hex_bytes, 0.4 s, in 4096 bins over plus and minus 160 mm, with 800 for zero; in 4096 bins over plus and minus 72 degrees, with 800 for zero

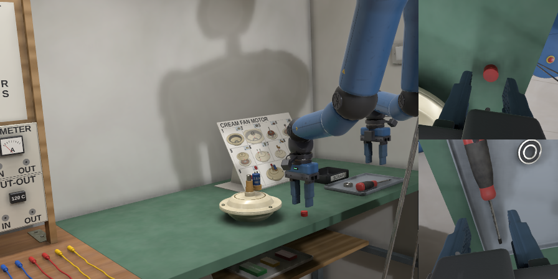R 593 336 1613, 0 100 -1, -58 1 82, 48. L 264 392 1334, 0 100 0, 63 0 -78, 40. Base. Camera 438, -1 14 99, 100 6 0

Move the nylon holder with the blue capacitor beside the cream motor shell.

8008008008008008007DD61E6043A8800800800930800800800
